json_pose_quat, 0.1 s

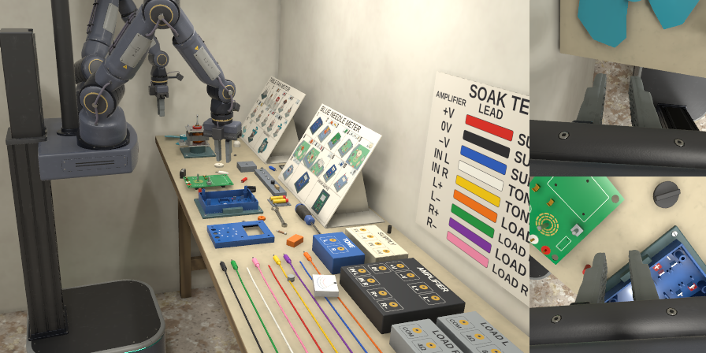R 414 -271 121, 7 8 -99, 76 -66 0, 22. L 342 380 124, 2 0 -100, 2 -100 0, 23. Base. Camera -75 -1843 646, 35 87 -34, 93 -36 3
{"right": {"position": [0.414, -0.271, 0.121], "rotation": [0.023, -0.908, -0.415, -0.048], "gripper": 0.022}, "left": {"position": [0.342, 0.380, 0.124], "rotation": [0.000, 1.000, 0.009, 0.009], "gripper": 0.023}, "base": [0.000, 0.000, 0.000]}

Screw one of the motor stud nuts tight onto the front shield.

{"right": {"position": [0.411, -0.325, 0.109], "rotation": [0.016, -0.911, -0.411, -0.036]}, "left": {"position": [0.342, 0.379, 0.124]}}
